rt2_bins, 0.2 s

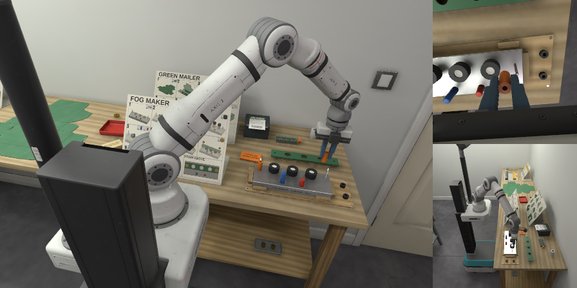R 430 -497 145, 0 1 -100, -1 -100 -1, 17. Base. Camera -433 -248 734, 81 15 -57, 20 -98 3

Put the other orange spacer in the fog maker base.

0 123 117 122 128 128 129 254 128 128 128
